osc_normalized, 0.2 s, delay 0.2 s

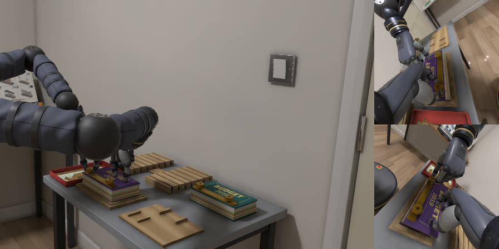R 517 -83 69, 1 0 -100, -16 99 0, 24, tips 15 20 124, 15 75 125, 7 44 74, -10 40 66, -22 39 60. L 448 7 75, 0 1 -100, -53 85 1, 8, tips 14 -32 123, 15 -65 125, 6 -45 62, -10 -43 56, -22 -42 51. Base. Camera 104 -1150 482, 50 84 -21, 86 -51 4

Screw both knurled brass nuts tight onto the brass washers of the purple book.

[0.000, 0.000, 0.000, 0.000, 0.000, 0.000, 1.00, 0.007, 0.081, -0.028, 0.009, -0.087, -0.029, 0.000, 0.000, -0.006, 0.000, 0.000, -0.006, 0.000, 0.000, -0.006, 0.004, -0.004, 0.005, 0.006, -0.003, -0.006, 1.00, -0.002, 0.021, 0.007, -0.004, -0.020, 0.009, 0.000, 0.000, 0.000, 0.000, 0.000, 0.000, 0.000, 0.000, 0.000, 0.000, 0.000, 0.000]
